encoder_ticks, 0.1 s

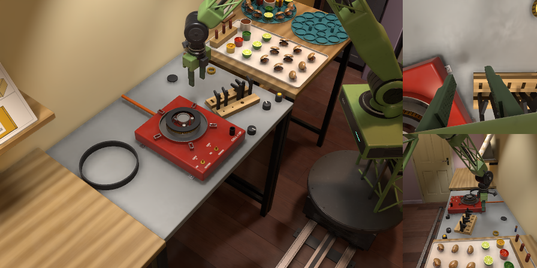R joints 5 33 108 0 39 40, 799 -61 912, 0 1 -100, -70 -71 -1, 50. Torso joints 545. Base. Camera 847 1260 1998, -3 -69 -72, -100 5 0
2103,2422,3274,2054,2495,2498,50,545,0,0,2048

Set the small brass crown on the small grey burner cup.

2147,2423,3299,2052,2471,2444,50,545,0,0,2048
